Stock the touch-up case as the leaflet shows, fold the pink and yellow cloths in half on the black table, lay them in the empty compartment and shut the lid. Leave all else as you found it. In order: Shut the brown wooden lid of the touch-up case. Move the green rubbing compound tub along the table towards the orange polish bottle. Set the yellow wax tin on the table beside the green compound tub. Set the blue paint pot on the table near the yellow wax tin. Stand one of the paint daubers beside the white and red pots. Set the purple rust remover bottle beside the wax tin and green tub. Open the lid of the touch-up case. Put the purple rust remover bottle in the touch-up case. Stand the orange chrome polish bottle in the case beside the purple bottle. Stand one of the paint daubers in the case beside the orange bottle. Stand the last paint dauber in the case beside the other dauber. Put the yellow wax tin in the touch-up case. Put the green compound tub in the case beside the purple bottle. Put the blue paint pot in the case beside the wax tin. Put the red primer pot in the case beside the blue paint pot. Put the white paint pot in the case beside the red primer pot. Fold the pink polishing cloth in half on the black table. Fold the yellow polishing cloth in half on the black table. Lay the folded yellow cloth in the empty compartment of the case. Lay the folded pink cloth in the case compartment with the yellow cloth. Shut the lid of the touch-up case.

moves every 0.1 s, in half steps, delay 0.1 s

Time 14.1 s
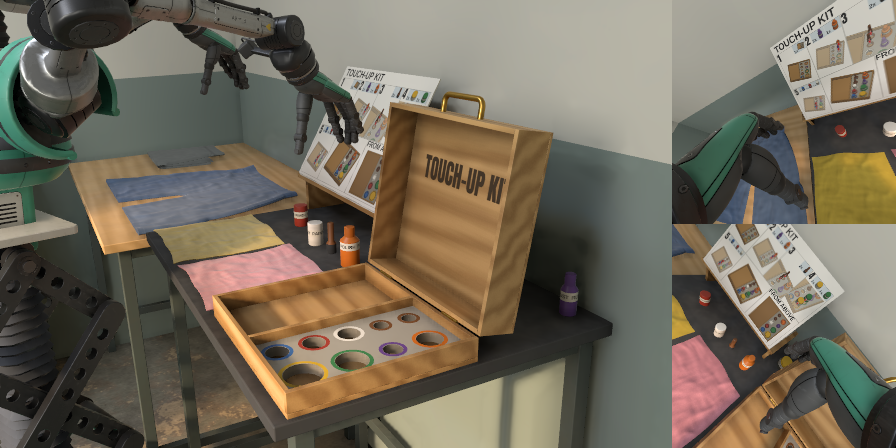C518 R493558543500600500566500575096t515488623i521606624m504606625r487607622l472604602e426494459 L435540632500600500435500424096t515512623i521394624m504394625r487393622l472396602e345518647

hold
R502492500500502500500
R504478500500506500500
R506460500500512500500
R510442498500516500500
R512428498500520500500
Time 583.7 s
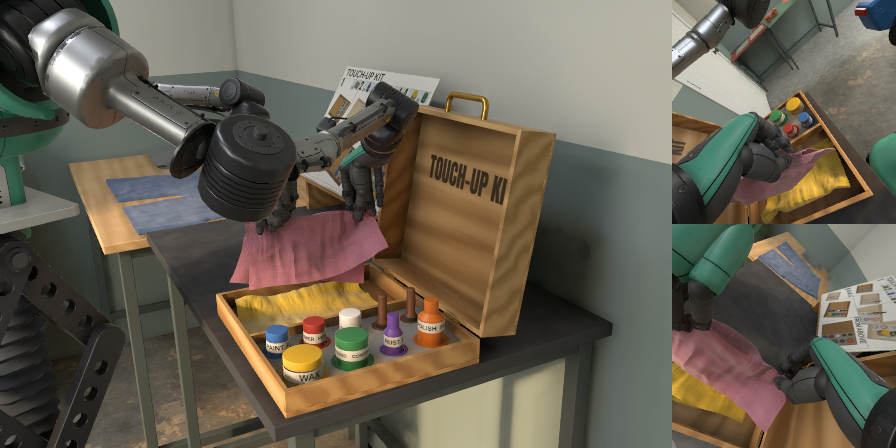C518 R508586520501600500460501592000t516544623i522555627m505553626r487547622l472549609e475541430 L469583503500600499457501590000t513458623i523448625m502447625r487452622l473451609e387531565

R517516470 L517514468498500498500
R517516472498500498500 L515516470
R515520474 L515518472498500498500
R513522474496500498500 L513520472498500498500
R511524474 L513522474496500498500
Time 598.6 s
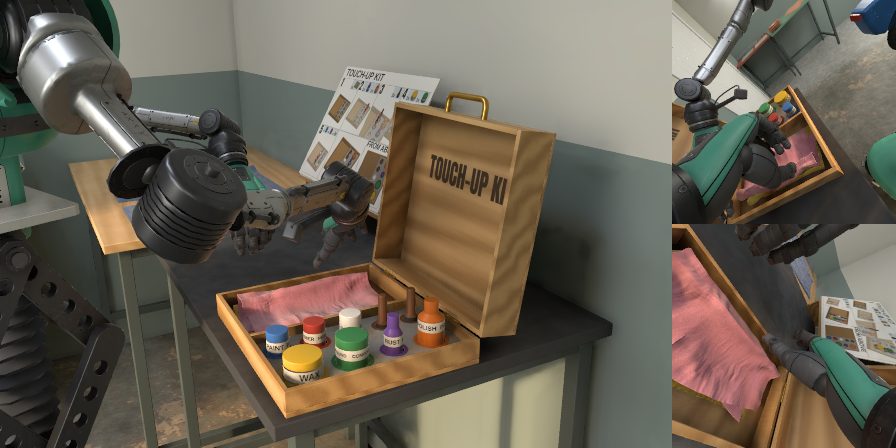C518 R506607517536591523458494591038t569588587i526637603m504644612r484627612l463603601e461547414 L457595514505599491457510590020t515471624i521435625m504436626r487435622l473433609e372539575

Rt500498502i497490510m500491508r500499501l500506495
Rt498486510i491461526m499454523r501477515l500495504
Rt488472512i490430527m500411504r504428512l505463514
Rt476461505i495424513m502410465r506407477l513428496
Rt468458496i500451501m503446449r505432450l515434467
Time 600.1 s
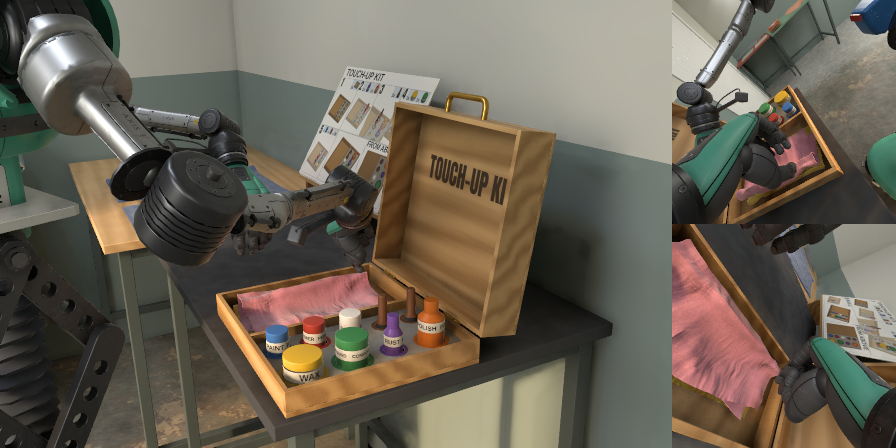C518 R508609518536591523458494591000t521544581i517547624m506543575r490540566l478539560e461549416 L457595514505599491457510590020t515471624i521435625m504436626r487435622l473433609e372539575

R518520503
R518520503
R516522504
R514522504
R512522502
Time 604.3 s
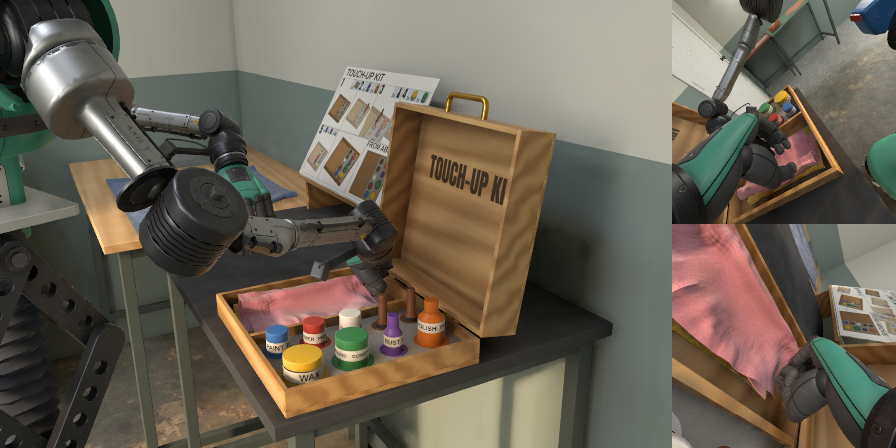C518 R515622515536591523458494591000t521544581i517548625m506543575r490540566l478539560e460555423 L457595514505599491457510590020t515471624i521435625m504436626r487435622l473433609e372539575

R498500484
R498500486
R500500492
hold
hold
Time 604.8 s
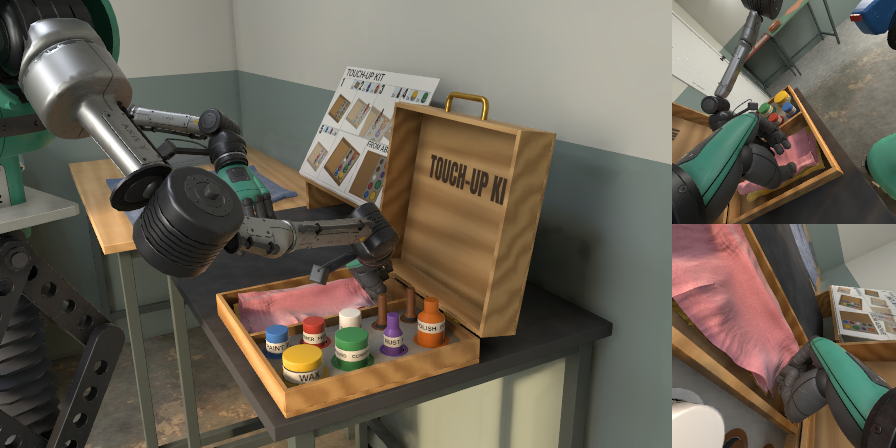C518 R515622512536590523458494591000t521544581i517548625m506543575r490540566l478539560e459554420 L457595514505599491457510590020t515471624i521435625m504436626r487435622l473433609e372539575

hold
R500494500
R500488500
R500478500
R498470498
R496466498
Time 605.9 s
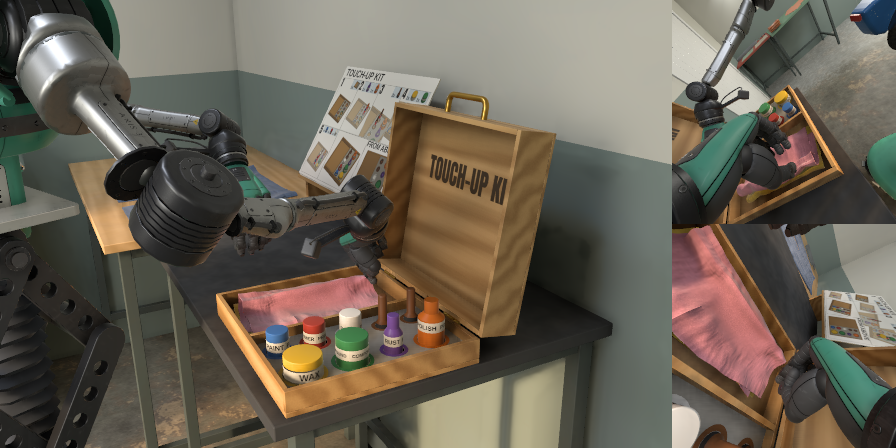C518 R512610510536590523458494591000t521544581i517548625m506543575r490540566l478539560e461548414 L457595514505599491457510590020t515471624i521435625m504436626r487435622l473433609e372539575

R482470491
R484474492
R488482496
R492488498
hold
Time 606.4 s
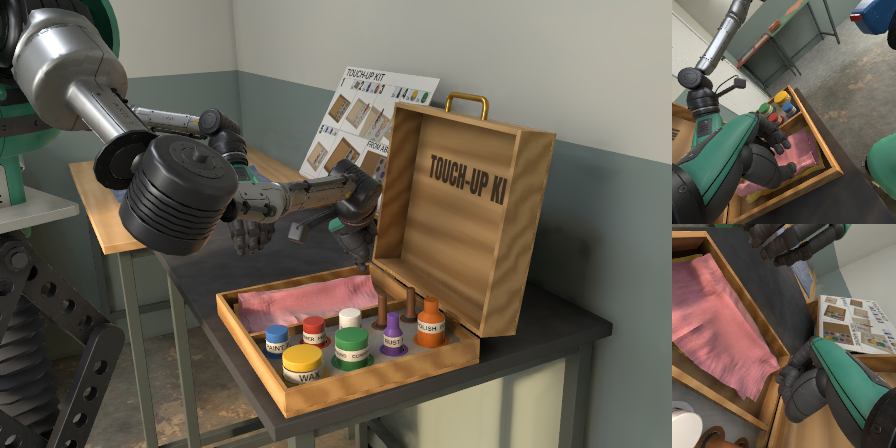C518 R508604509536591523458494591000t521544581i517548625m506543575r490540566l478539560e460543409 L457595514505599491457510590020t515471624i521435625m504436626r487435622l473433609e372539575

hold
hold
L502504496
L506508490
L512514484498500500500
L517520478
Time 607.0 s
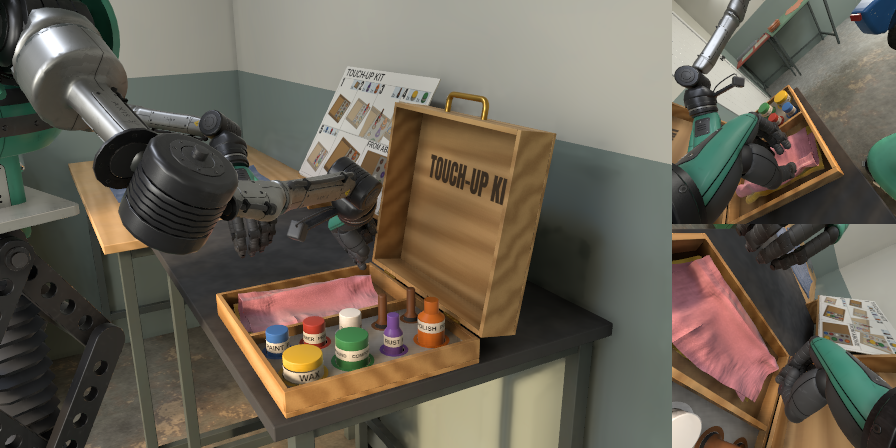C518 R508604509536591523458494591000t521544581i517548625m506543575r490540566l478539560e460542408 L458596513505599491457510590020t515471624i521435625m504436626r487435622l473433609e373540574

L521524475
L521526473498500498500
L521528471
L521528471498498498500
L523528471498498498500
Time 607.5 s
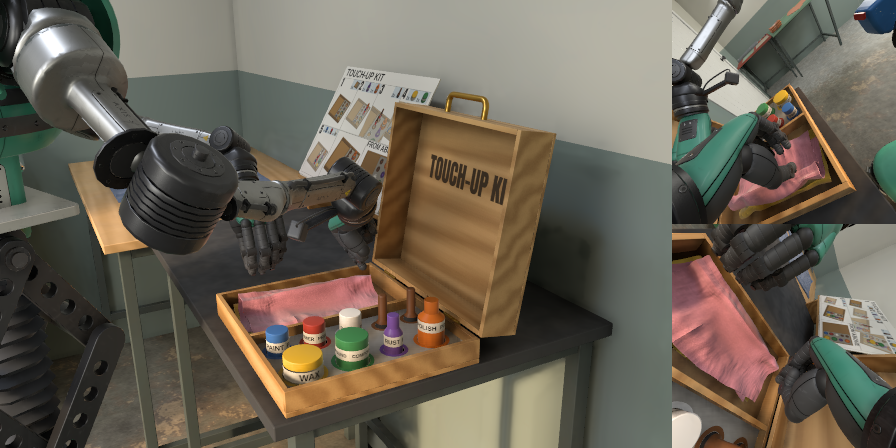C518 R508604508536591523458494591000t521544581i517548625m506543575r490540566l478539560e460542408 L463602507505599489457512590020t515471624i521435625m504436626r487435622l473433609e377543567

L523530471
L521532473498500500500
L517534476
L513536482
L508536488500500498500
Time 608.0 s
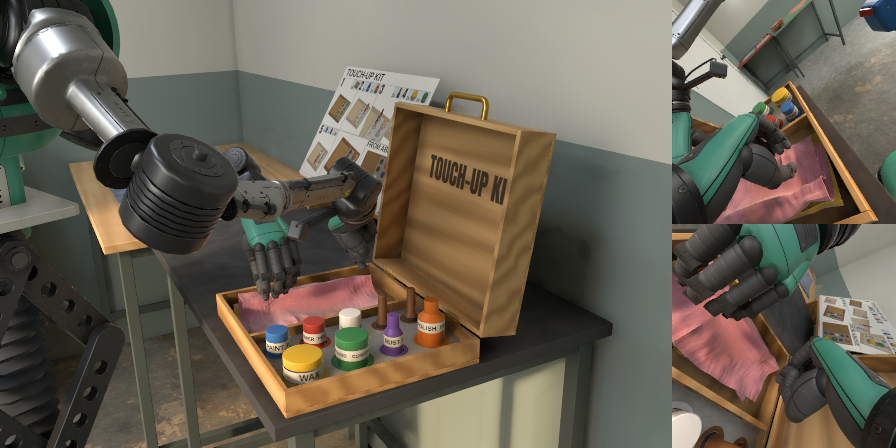C518 R508604508536591523458494591000t521544581i517548625m506543575r490540566l478539560e460542408 L468611500505599487457514589020t515471624i521435625m504436626r487435622l473433609e383546557

L504534492
L504530494
L502524496
L502516496
hold
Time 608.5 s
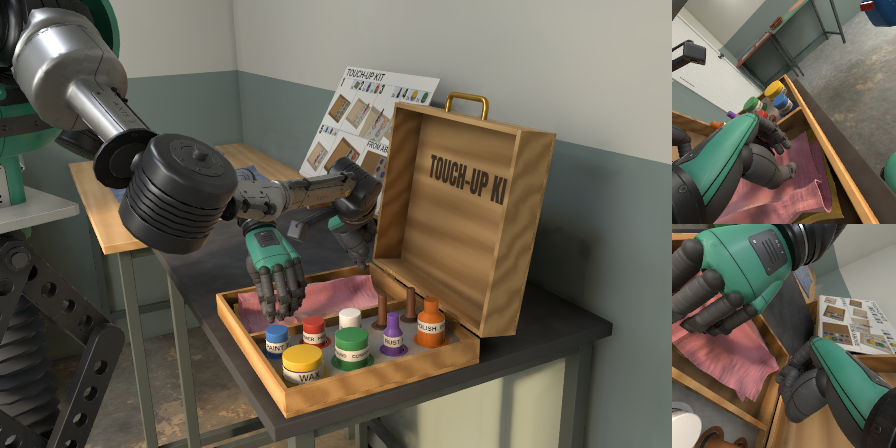C518 R508604508536591523458494591000t521544581i517548625m506543575r490540566l478539560e460542408 L470619497506599487457514589020t515471624i521435625m504436626r487435622l473433609e384549551

hold
hold
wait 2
L500502500
hold
hold
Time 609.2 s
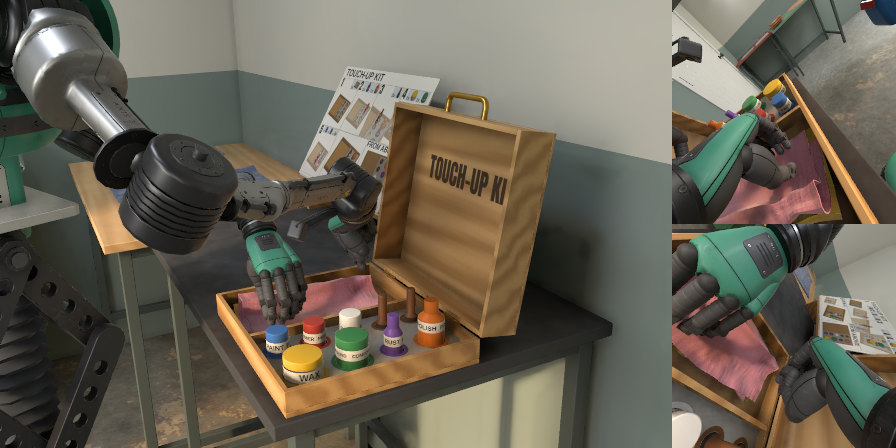C518 R508604508536591523458494591000t521544581i517548625m506543575r490540566l478539560e460542408 L470620497506599488457514589020t515471624i521435625m504436626r487435622l473433609e384549550

hold
L498500500
L500502500
L500502500
hold
hold
L500502500
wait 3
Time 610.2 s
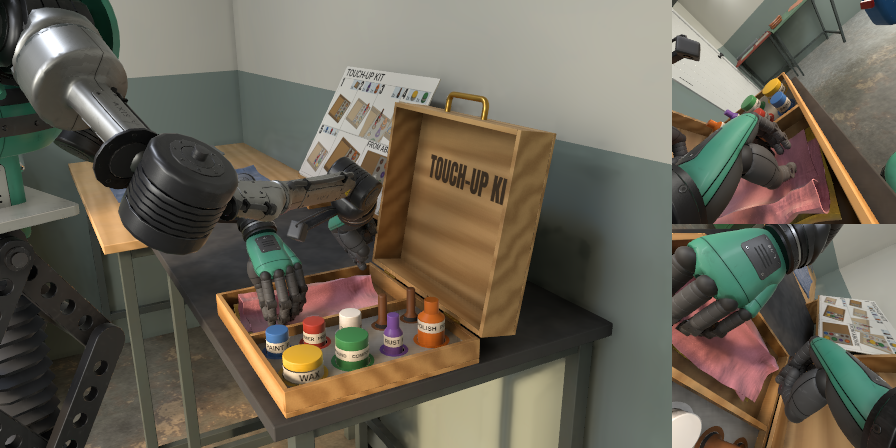C518 R508604508536591523458494591000t521544581i517548625m506543575r490540566l478539560e460542408 L470621497506599487457514589020t515471624i521435625m504436626r487435622l473433609e384549549

L502500496
L504500492
L506500490
L506500488
L508500488
L508500486
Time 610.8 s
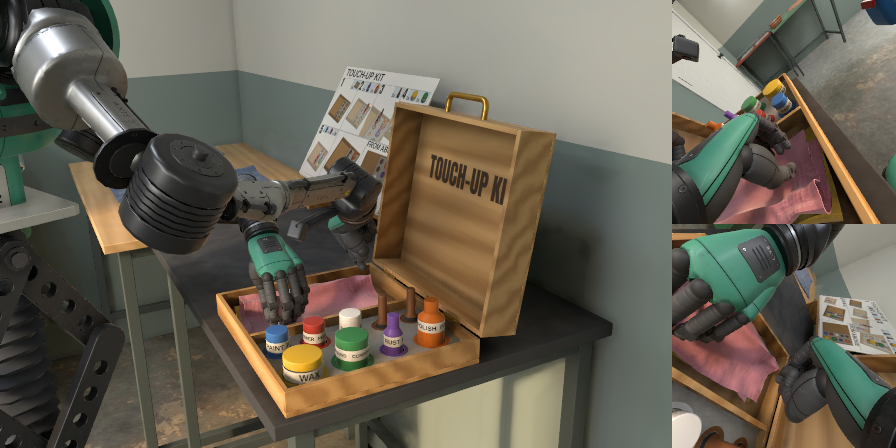C518 R508604508536591523458494591000t521544581i517548625m506543575r490540566l478539560e460542408 L471620495506599488457514589020t515471624i521435625m504436626r487435622l473433609e386549547

L506500488
L504500492t500499501
L502492494
L502486498
L500482500
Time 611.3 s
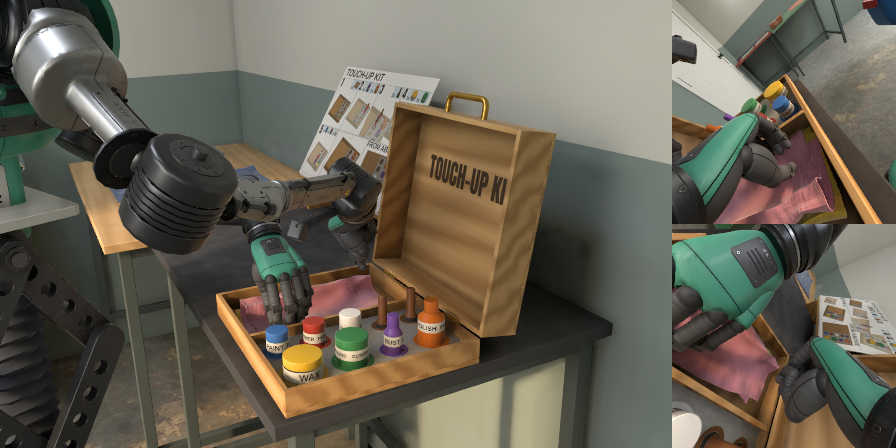C518 R508604508536591523458494591000t521544581i517548625m506543575r490540566l478539560e460542408 L472620493506599488457514589020t515471625i521435625m504436626r487435622l473433609e387548545

L500480502t500500499
L500474500
L498470504
L494470508t500501500
L490472516502500502500
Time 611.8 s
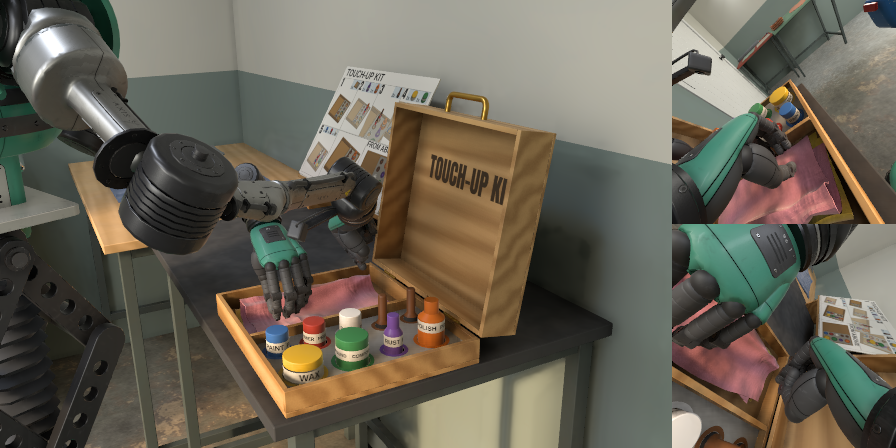C518 R508604508536591523458494591000t521544581i517548625m506543575r490540566l478539560e460542408 L473614493506599488457514589020t515470624i521435625m504436626r487435622l473433609e387547549

L485480526506500502500
L479486533508500504500
L477492537508500504500
L475492537506502504500
L479494533506502504500
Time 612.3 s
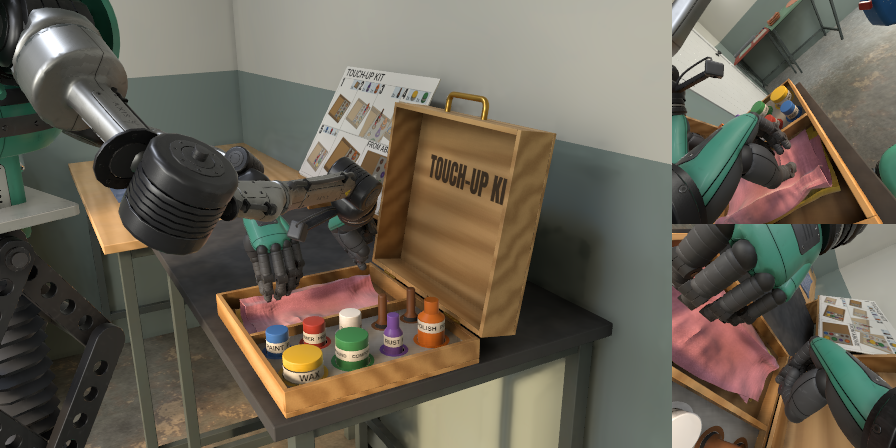C518 R508604508536591523458494591000t521544581i517548625m506543575r490540566l478539560e460542408 L468609500504600492457509590020t515471624i521435625m504436626r487435622l473433609e384544558

L481494527506500502500
L487496520504500502500
L492498514502500502500
hold
L498500502
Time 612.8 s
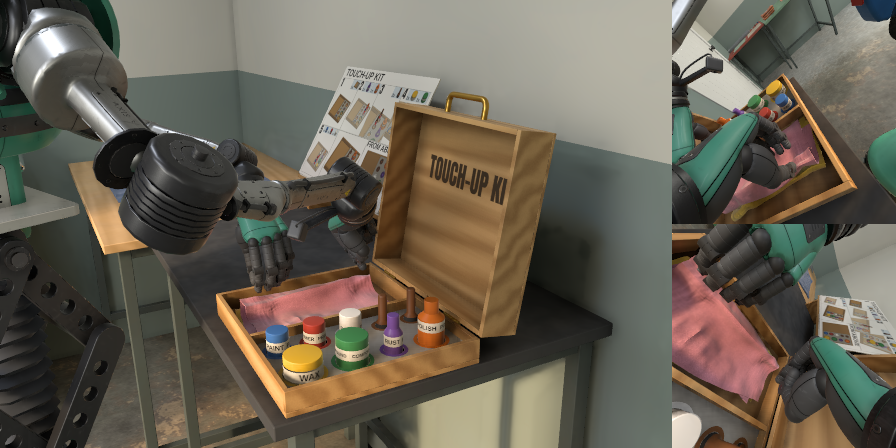C518 R508604509536591523458494591000t521544581i517548625m506543575r490540566l478539560e460542408 L464608506502600496457504590020t515471624i521435625m504436626r487435622l473433609e381542563

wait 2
L500502500502500500500t500506500i500494500m500494499r500494500l500494500
L498506498t500508500i500492500m500492499r500492500l500492500
L498512496504500500500m500493500
L496516496504500502500
L496518498504500502500
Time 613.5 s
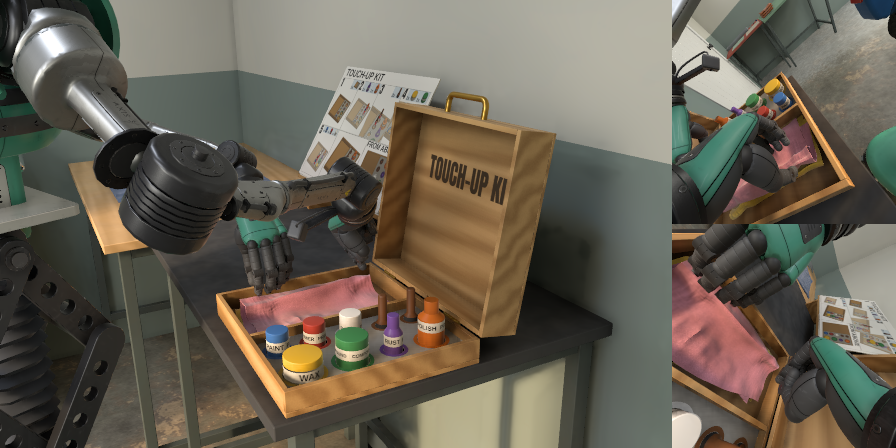C518 R508604509536591523458494591000t521544581i517548625m506543575r490540566l478539560e460542408 L464610507501600498457503590034t515477624i521428625m504429625r487428622l473426609e381542563

L496520498504500502500
L498522498
L500522498
L500518500
L500516500
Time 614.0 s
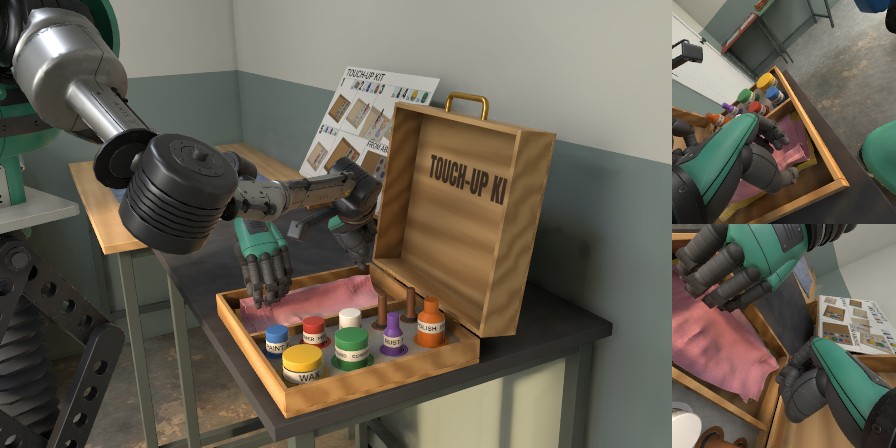C518 R508604508536591523458494591000t521544581i517548625m506543575r490540566l478539560e460542408 L463615506500600500457499590036t515478624i521428625m504428625r487427622l473425609e382544561

L500512500
L500508498
hold
hold
hold
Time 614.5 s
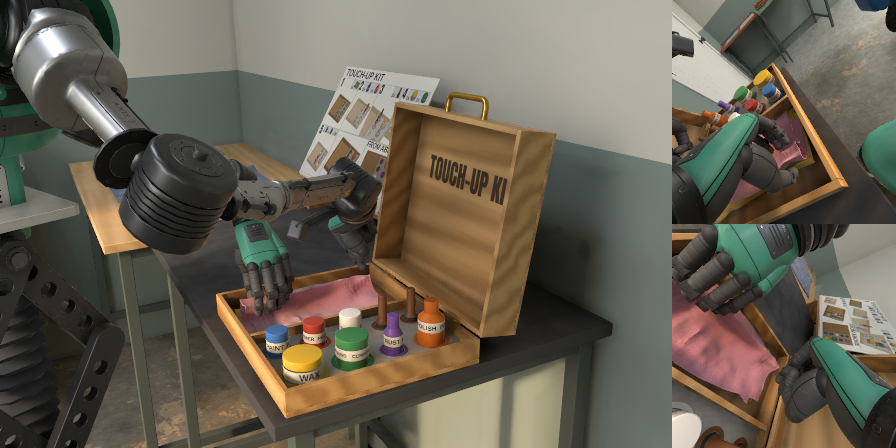C518 R508604508536591523458494591000t521544581i517548625m506543575r490540566l478539560e460542408 L463618506500600500457500590036t515478624i521428625m504428625r487427622l473425609e382545559

Lt500494500i500503501m500505500r500506500l500504500
hold
Lt500495500i500505500m500505500r500506500l500504500
Lt500496500i500507500m500505500r500506500l500505500
Lt500496500i500506500m500505500r500506500l500505500
Lt500496500i500506500m500506500r500506500l500505500
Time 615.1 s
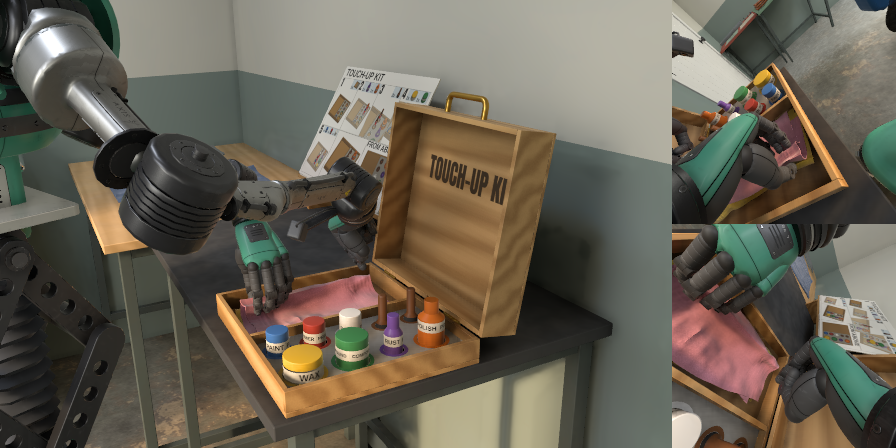C518 R508604508536591523458494591000t521544581i517548625m506543575r490540566l478539560e460542408 L463618506500600500457500590022t515471624i521434626m504435626r487436622l473432610e382545559

Lt500496500i500507500m500506500r500506500l500506500
Lt500496500i500506500m500506500r500506500l500506500
Lt500496500i500507500m500506500r500506500l500506500
Lt500495500i500507500m500506500r500506500l500506500
Lt500495500i500507499m500506499r500506500l500506500
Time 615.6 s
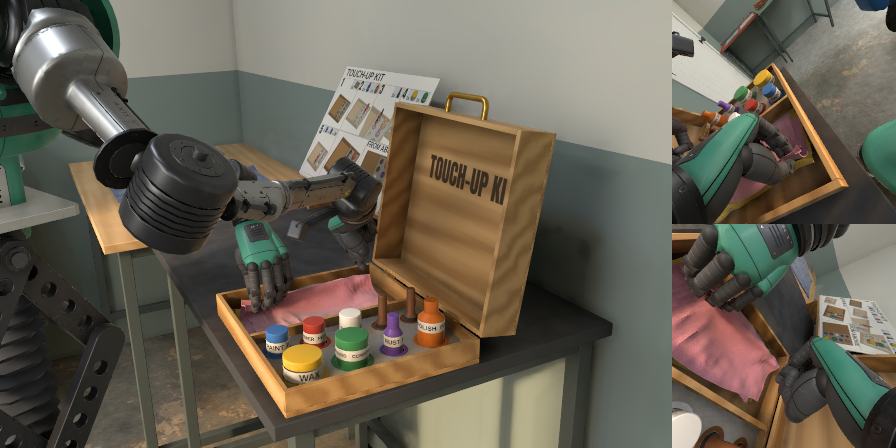C518 R508604508536591523458494591000t521544581i517548625m506543575r490540566l478539560e460542408 L463618506500600500457500590006t515465624i521444626m504444626r487446622l473441610e382545559

Lt500495500i500508498m500506499r500506499l500506500
Lt500494499m500506499l500506500
Lt500495499i500505499m500503500l500505500
Lt501482493i499510496m501505497
Lt503467485i498518492m501509495
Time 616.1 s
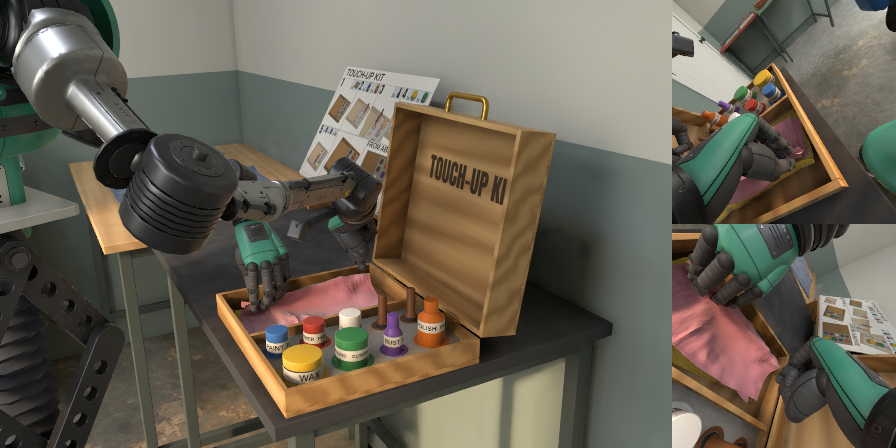C518 R508604508536591523458494591000t521544581i517548625m506543575r490540566l478539560e460542408 L463618506500600500457500590000t515464625i522448626m504449626r487453621l472450610e382545559

Lt505458477i497523488m501512493
hold
hold
Li498525488
Lt505460478m501510494
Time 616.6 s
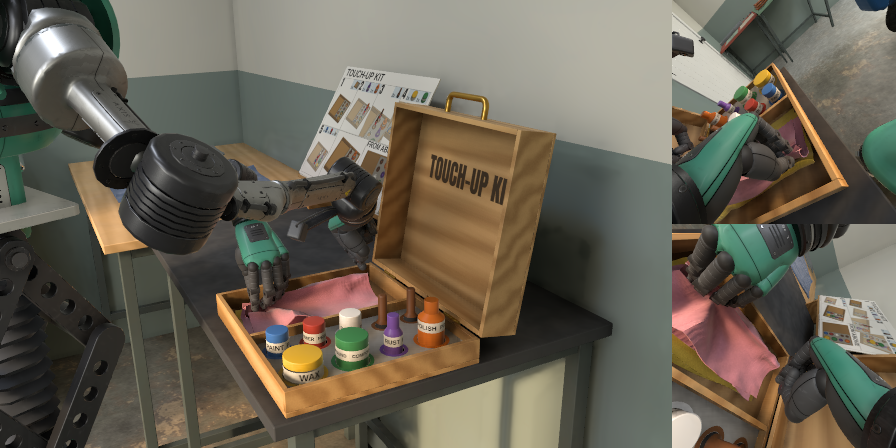C518 R508604508536591523458494591000t521544581i517548625m506543575r490540566l478539560e460542408 L463618506500600500457500590000t516462625i521447626m504451625r487453621l472451610e382545559

hold
Lt505460478m502510495
Li496527487
hold
Lm503509495
L498500502498500500500t504464481i496524489m502506496r500499501l500499500
L498498506496500498500t501483492i498509496m501497499r500491501l498492500
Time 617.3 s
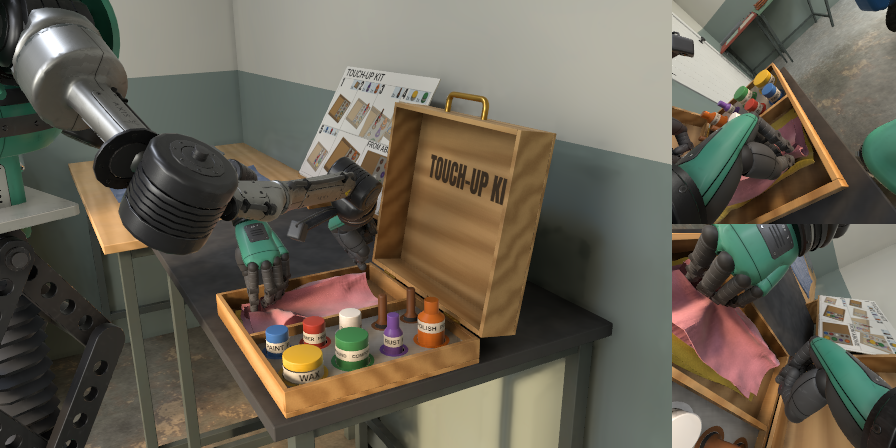C518 R508604508536591523458494591000t521544581i517548625m506543575r490540566l478539560e460542408 L463618506500600500457500590000t516460625i523446627m502453624r487453621l472451610e382545559

L496498508494500496500t499506499i498492499m501486501r499484501l499484500
L496498508492500496500t499514500i498492498m501485501r500484500l500481500
L496500508492500498500t499517501i499485499m501482501r501490499l501488500
L498498506492502496500t500511501i500490500m501490501r501493499l501494499
L498498506494500496500t500504500i500495500
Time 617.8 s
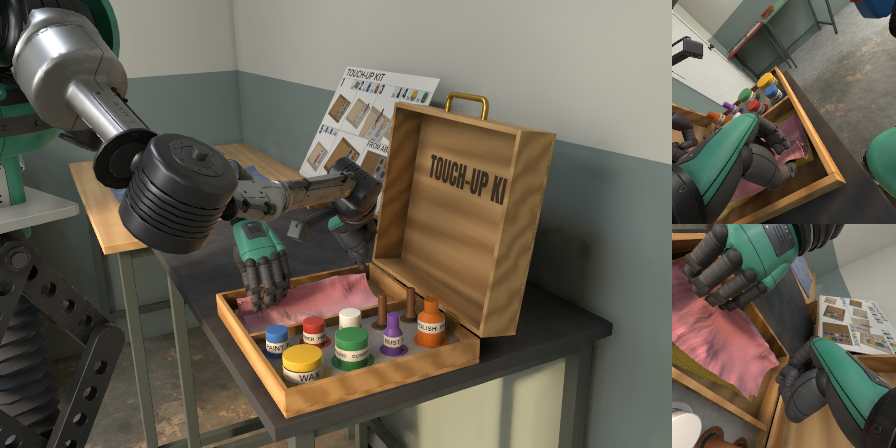C518 R508604509536591523458494591000t521544581i517548625m506543575r490540566l478539560e460542408 L462618507502600494457506590025t515473624i521434625m504434625r487435621l472431610e379547561

L496498506494500496500t501500500r500498500
L496498506492500498500t500499500i500501500
L496500508492500498500m500501499
L496498508494500498500
L496494508
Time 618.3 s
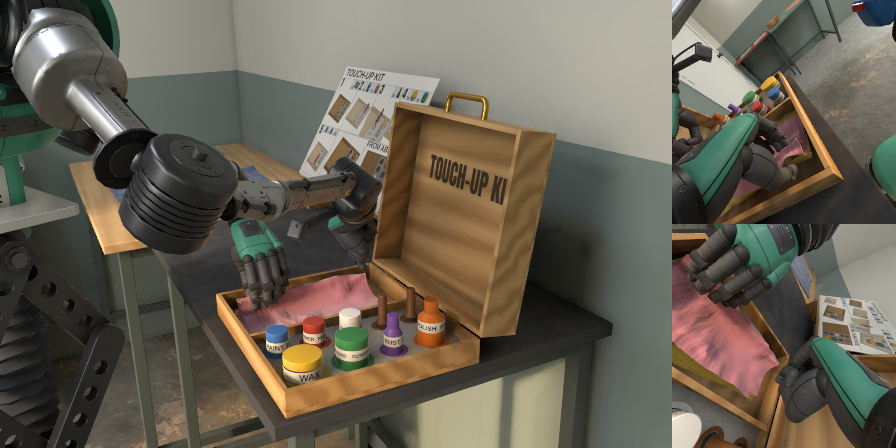C518 R508604508536591523458494591000t521544581i517548625m506543575r490540566l478539560e460542408 L462617509506599488457513590027t515474624i521432625m504432625r487432621l472430609e376549563

L496488510
L496484512
L492480516
L489476522
L487474524
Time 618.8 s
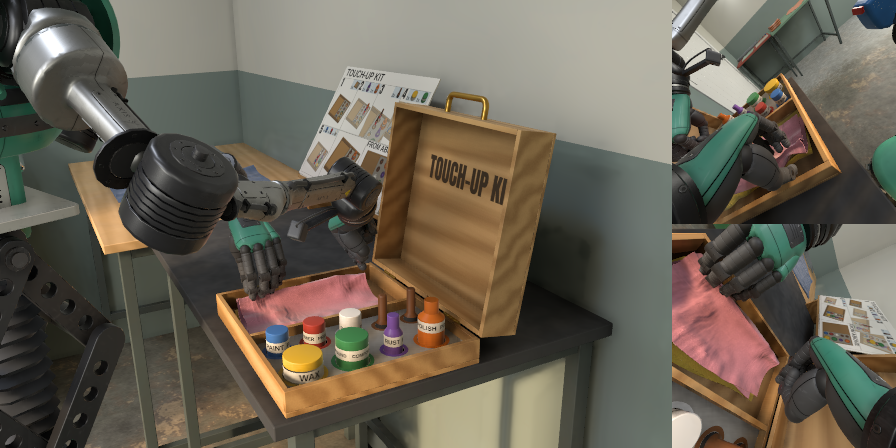C518 R508604508536591523458494591000t521544581i517548625m506543575r490540566l478539560e460542408 L460614512506599488458514590027t515474624i521432625m504433625r487432621l472430609e374548566

L489474524
L487476522
L487476522
L483478520
L481478519
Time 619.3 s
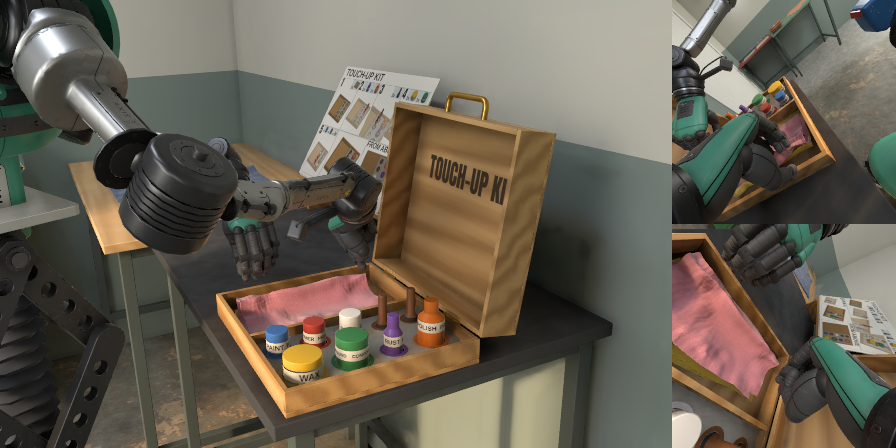C518 R508604508536591523458494591000t521544581i517548625m506543575r490540566l478539560e460542408 L457607518506599488458514590027t515474624i521432625m504433625r487432621l472430609e370545572

L479478519
L479478519
L479478519
L479480519
L479480519
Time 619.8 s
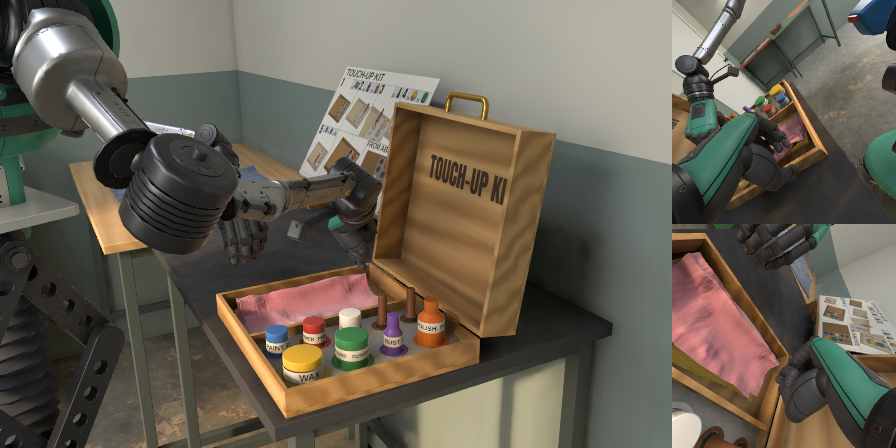C518 R508604508536591523458494591000t521544581i517548625m506543575r490540566l478539560e460542408 L452602523506599487458514589027t515474624i521432625m504433625r487432621l472430609e365543578

L479478519
L481478519
L479478519
L479480517
L482482515
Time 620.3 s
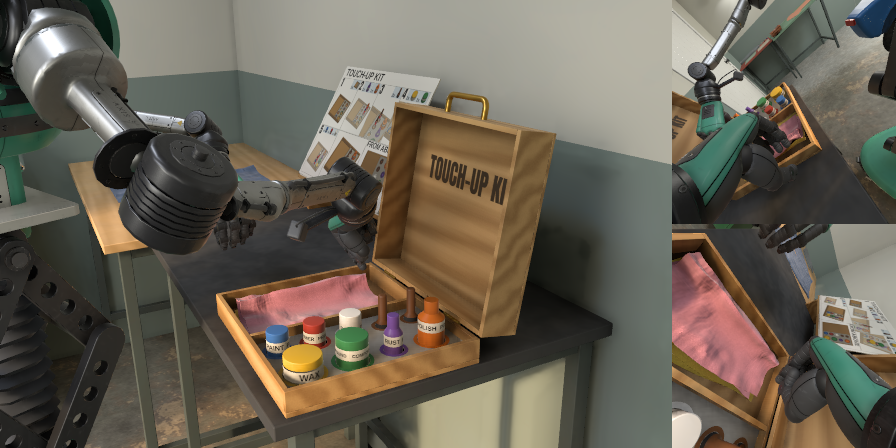C518 R508604508536591523458494591000t521544581i517548625m506543575r490540566l478539560e460542408 L447596528506599488458514589027t515474624i521432625m504433625r487432621l472430609e359540583

L488486512
L492490508
L496494506
L498498502
hold
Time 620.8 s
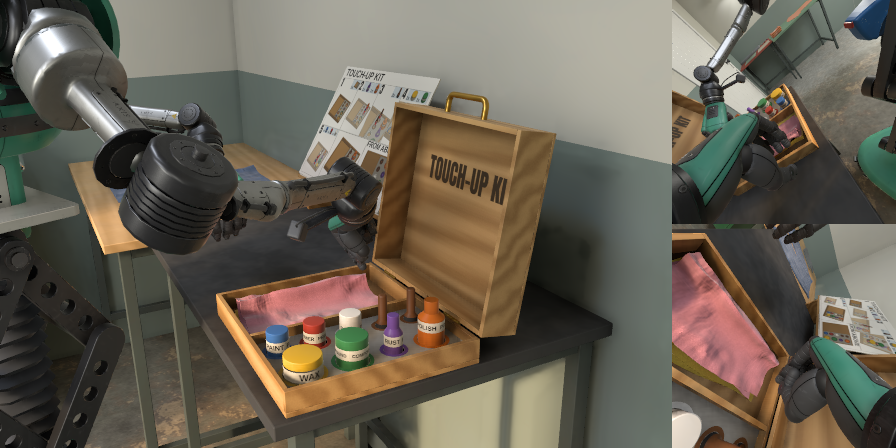C518 R508604508536591523458494591000t521544581i517548625m506543575r490540566l478539560e460542408 L444594530506599487458514589027t515474624i521432625m504433625r487432621l472430609e355539585

hold
B501503500
B504511500
B509522500
B515535500
B519545500
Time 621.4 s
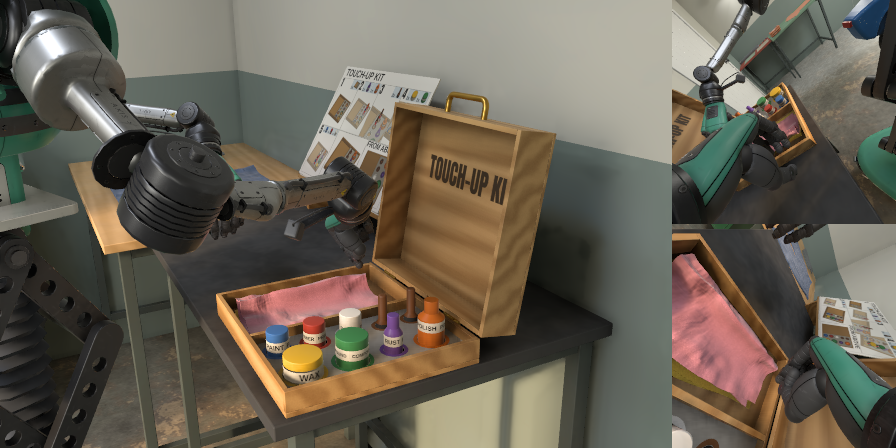C518 R506604513535590524458493591000t521544581i517548625m506543575r490540566l478539560e458542412 L442594534506599488458513590027t515474624i521432625m504433625r487432621l472430609e354539589

B522554500
B524559501
B525561501
B525561500
B524558500
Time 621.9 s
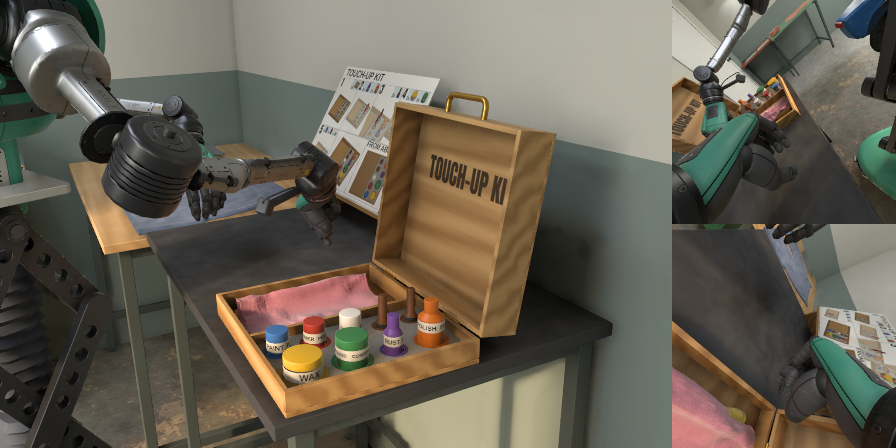C518 R492604543536591523458494591000t521544581i517548625m506543575r490540566l478539560e446542439 L427594564506599487457514589027t515474624i521432625m504433625r487432621l472430609e340539616

B522553500
B519546500
B515537500
B510525500
B505512500
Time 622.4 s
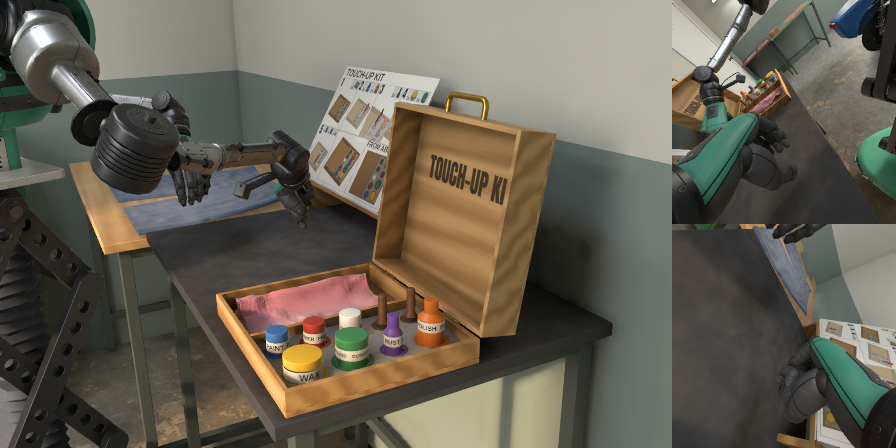C518 R480603567536591523458494591000t521544581i517548625m506543575r490540566l478539560e433542464 L416594589506599487457514589027t515474624i521432625m504433625r487432621l472430609e328539641

hold
hold
hold
hold
hold
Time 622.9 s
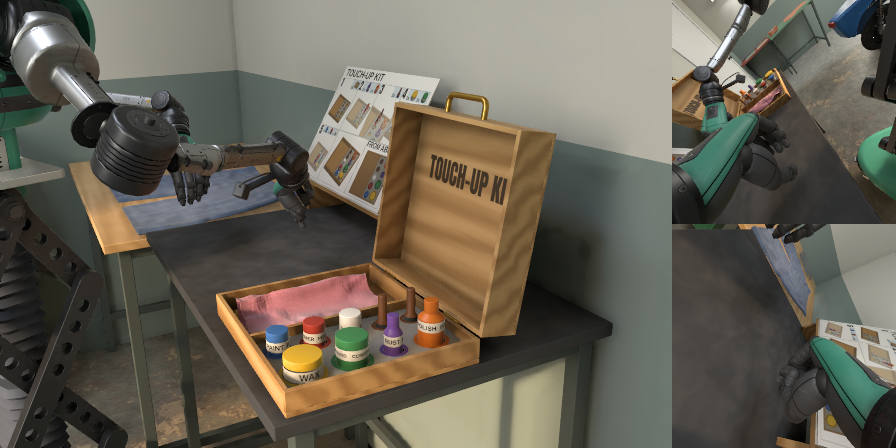C518 R480604567536591523458493591000t521544581i517548625m506543575r490540566l478539560e432542467 L416594588506599488457514589027t515474624i521432625m504433625r487432621l472430609e327539644

hold
hold
hold
hold
Rt500500503i500505501m500500501
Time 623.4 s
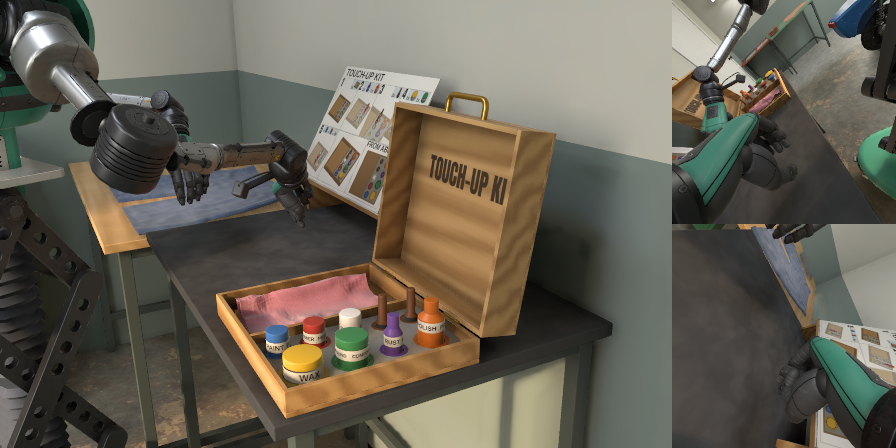C518 R480604568536591523458494591000t521544581i517548625m506543575r490540566l478539560e432542467 L415594589506599487457514589027t515474624i521432625m504433625r487432621l472430609e327539644

Rt499496522i499521504m499502515
Rt496476540i501537504m499515536
Rt495452537i503543500m500547546l501500500
Rt496450519i504531497m501558532
Rt498470503i503521495m501539512
